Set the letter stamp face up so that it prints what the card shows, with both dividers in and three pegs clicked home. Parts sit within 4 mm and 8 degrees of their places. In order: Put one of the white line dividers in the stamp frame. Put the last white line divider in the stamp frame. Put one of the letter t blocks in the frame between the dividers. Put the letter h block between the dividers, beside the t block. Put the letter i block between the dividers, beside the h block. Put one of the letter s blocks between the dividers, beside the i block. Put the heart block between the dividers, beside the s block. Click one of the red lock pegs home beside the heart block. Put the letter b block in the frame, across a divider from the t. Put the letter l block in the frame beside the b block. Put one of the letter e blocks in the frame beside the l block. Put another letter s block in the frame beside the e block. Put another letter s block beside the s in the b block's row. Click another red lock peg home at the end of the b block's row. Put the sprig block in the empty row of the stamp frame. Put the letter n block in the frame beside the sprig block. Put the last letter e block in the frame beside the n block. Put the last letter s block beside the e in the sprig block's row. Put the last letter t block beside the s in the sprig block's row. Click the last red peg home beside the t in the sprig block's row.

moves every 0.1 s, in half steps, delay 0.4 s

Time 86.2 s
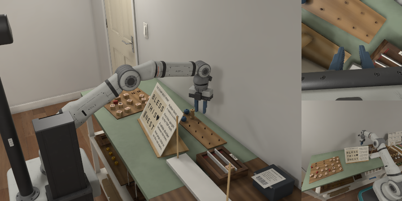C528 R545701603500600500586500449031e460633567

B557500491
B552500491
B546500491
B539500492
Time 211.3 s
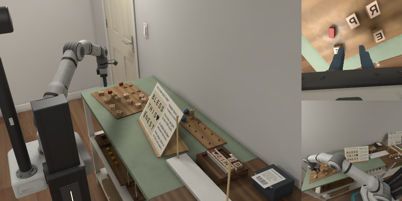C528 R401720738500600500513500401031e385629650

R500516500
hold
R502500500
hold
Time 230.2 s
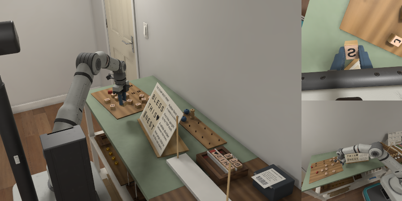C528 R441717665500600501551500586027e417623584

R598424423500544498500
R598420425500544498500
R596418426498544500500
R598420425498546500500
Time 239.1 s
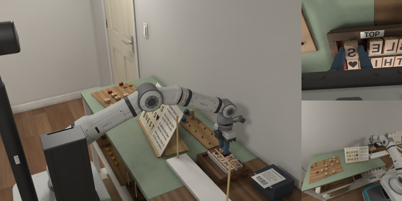C528 R568731556500600500539500408027e484641531

R503506491
R504504491
R503502493
R501500496
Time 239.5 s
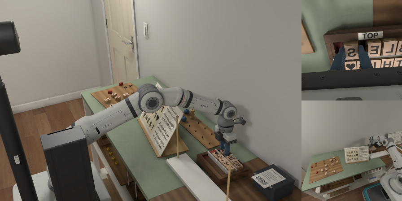C528 R569733555500600500539500408027e485642530

hold
hold
R500500500500500500510
R500500500500500500504
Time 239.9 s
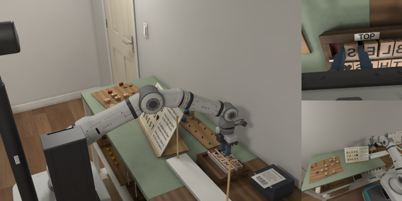C528 R569734553500600500539500408027e485643529

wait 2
R500494500
R500474500
R499452504500504500500
R490444524500514500500
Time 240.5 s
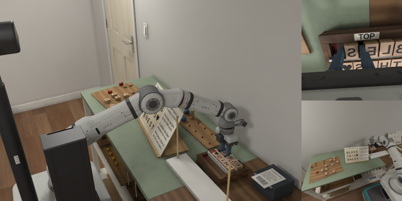C528 R569734553500600500539500408036e485643529

R481448550500528500500
R470446585500544500500
R462442604500556500500
R458436615500562500500
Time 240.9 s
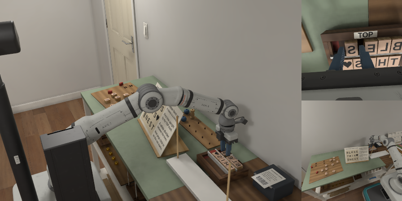C528 R569729553500600500538500408031e485641529

R459436609500560500500
R467446587500550500500
R478460561502534500500
R489480530502518500500
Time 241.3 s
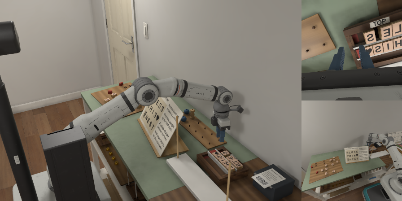C528 R564718568500600500511500401031e480636536

hold
hold
hold
hold
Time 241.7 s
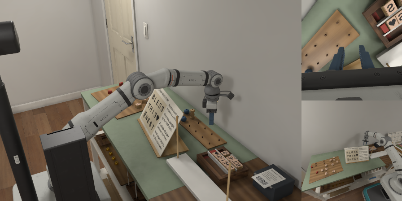C528 R557707586500600500477500403031e475634544

B501500500
B505500500
B512500500
B521500501
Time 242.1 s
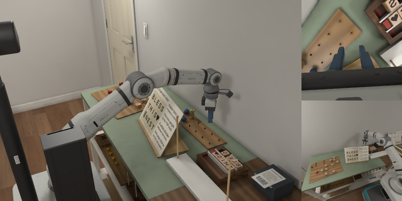C528 R557706588500600500474500403031e475634545

B530500501
B537500501
B544500502
B550500502
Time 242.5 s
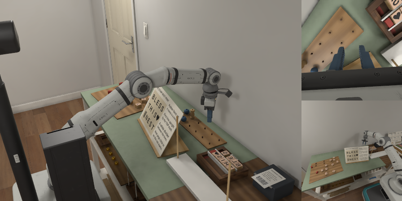C528 R555706590500600500474500403031e474634547

B555500503
B558500503
B559501504
B559501504
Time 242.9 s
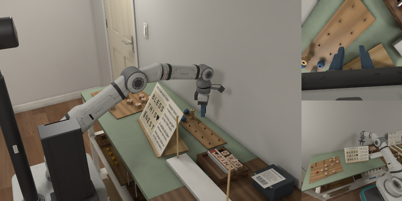C528 R549706605500600501474500403031e468634560

B558501504
B555501503
B551501503
B545501502
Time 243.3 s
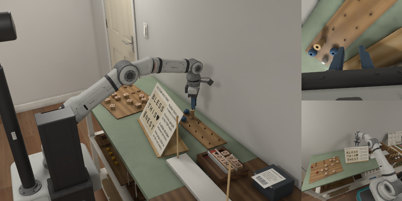C528 R539706626500600500474500403031e458634581

B538501501
B531501500
B523501499
B514501498
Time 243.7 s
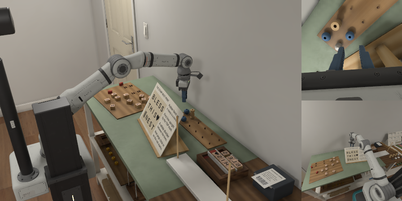C528 R529706647500600500475500403031e449634601

hold
hold
hold
hold
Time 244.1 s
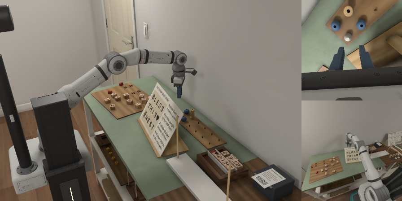C528 R523706658500600500476500403031e443634614

R491494528500512500500 B500500500
R480488558500526500500
R462486594500544500500
R447490613500556500500
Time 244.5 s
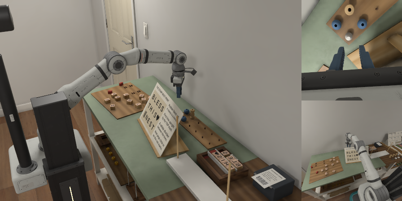C528 R523706659500600500476500403031e442634615

R436496619500562500500
R429504616500562500500
R424516607502564500500
R420526598502564500500
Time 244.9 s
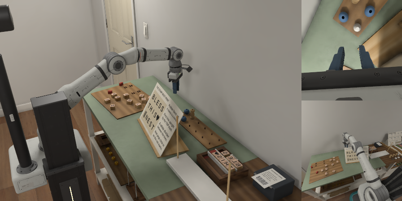C528 R518704672500600500455500411031e441637620

R412538589502564500500
R407544584500562500500
R402542579500562500500
R402538577502564500500
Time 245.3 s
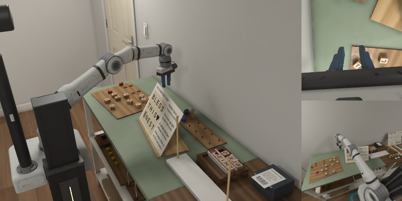C528 R504706695500600500421500439031e435641633

R402538575502564500500
R403542570502562500500
R418548555500550500500
R442548537500534500500
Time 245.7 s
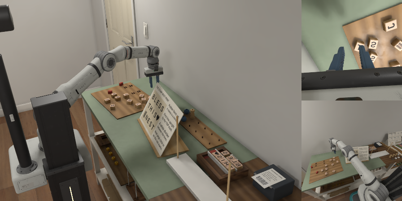C528 R485714712500600499402500478031e426641642

R471542517500518500500
R491532504
R500518500
hold
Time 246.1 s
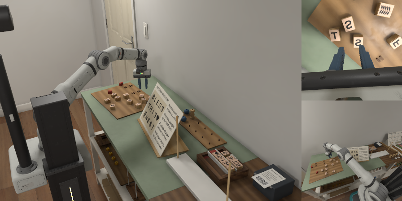C528 R467723724500600499401500517031e417642649

R500500500
hold
hold
R498514500502500502505
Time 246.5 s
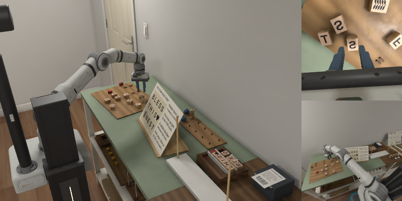C528 R464729726500600499402501522031e415644651

R498530500
R498538500
R498536502
R498530500
R500524500
R500514500
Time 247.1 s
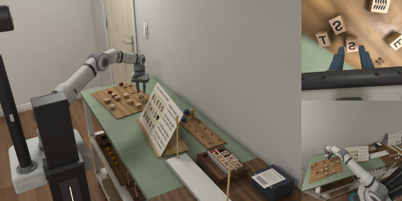C528 R464731726500600500402500522032e416645651

R500506500
hold
hold
hold
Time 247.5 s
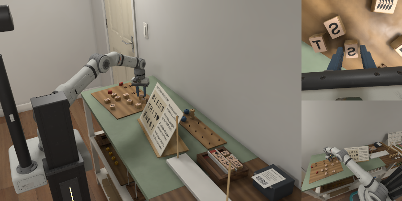C528 R464737726500600500402500522036e416648652

R500500500500500500464
hold
hold
hold
hold
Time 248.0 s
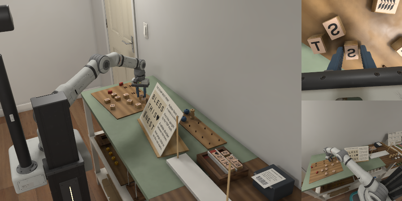C528 R464739726500600500402500522036e416648652

hold
R500492500
R500480500
R500462500
R500448500
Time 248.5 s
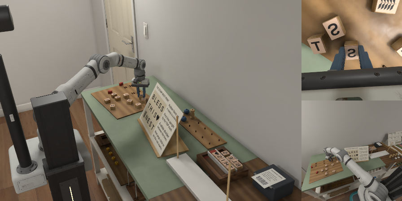C528 R464739726500600500402500522027e416648653

R511438494500496500500
R529432483500486500500
R554436464498470500500
R576442448498456500500
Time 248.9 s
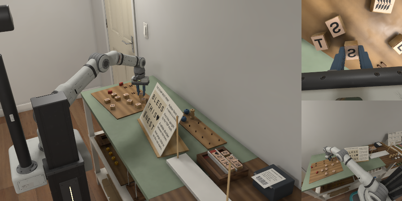C528 R464734726500600500402500522027e416646652

R588454437498448500500
R593462430500446500500
R591464429500446500500
R591458429500446500500
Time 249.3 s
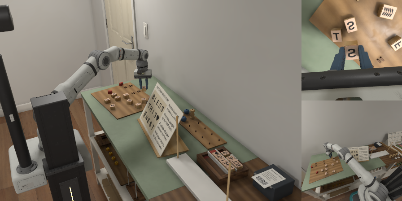C528 R471721721500600500400500508027e417641649

R589454427500446498500
R584454422498446498500
R575460411498446500500
R568468402498446500500
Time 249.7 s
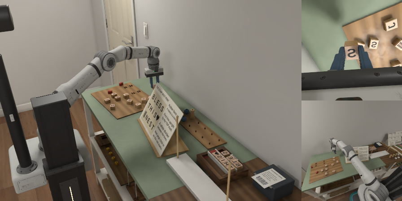C528 R490713707500600500405500470027e426640641

R562478393500446500500
R553484387500444500500
R546490380498444500500
R541494377498446500500
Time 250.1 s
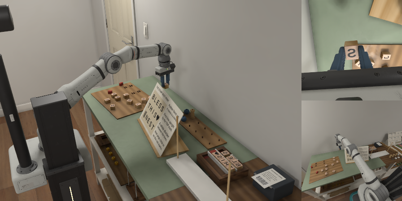C528 R506704691500600500422500437027e434641633

R533496388500452500500
R523498413500462500500
R513498447498476500500
R506500477
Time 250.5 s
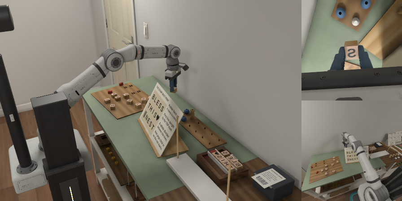C528 R517701668500600500452500412027e438633621

hold
hold
hold
hold
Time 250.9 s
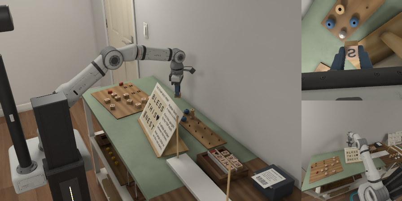C528 R521701652500600500474500404027e439626611

B496500500
B488500499
B479500499
B471500498
B463500497
B457500496
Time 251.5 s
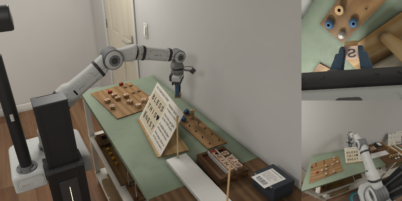C528 R521701652500600500474500404027e440626610

B452500495
B448501494
B446501494
B446501495
